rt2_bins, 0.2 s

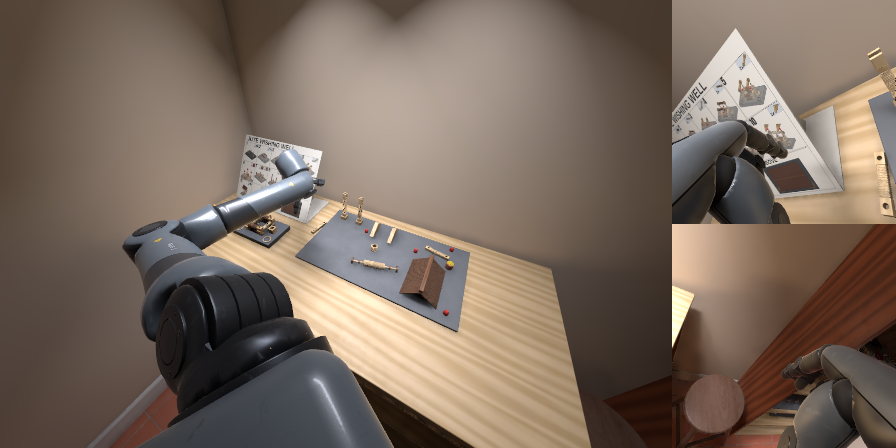R 540 -275 1139, 0 0 -100, 100 0 0, 96, tips 17 -13 122, 29 106 123, 6 107 125, -18 107 121. L 321 748 945, -13 13 -98, -50 -86 -5, 66, tips 17 10 123, 29 -102 125, 6 -43 75, -13 -40 66. Base. Head 60 39. Camera 93 74 1399, 39 67 -63, 87 -50 0

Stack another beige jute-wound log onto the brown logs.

0 128 128 128 128 128 128 0 128 128 128 128 128 128 128 128 128 128 128 128 150 120 128 127 136 83 80 128 128 128 128 128 128 128 128 128 128 128 128 128 128 128 128 128
